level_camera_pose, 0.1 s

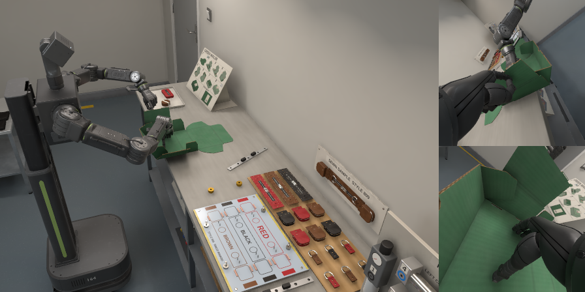R -289 1113 1723, 1 100 1, -4 -1 100, 81, tips 12 -11 103, 18 90 104, 3 90 105, -10 90 103, -24 88 86. L -382 1010 1887, 14 98 -12, -61 18 77, 0, tips 28 -66 79, 24 -93 102, 4 -34 54, -9 -31 49, -19 -31 46. Base. Camera 1947, 0 55 83, 100 -1 0
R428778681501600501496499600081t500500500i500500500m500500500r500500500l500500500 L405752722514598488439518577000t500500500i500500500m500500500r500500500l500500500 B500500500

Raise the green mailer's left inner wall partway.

R429781681500600497497503600074m500490502 L405751731510599490437514576000i500499500m500500501r500500501l501500500
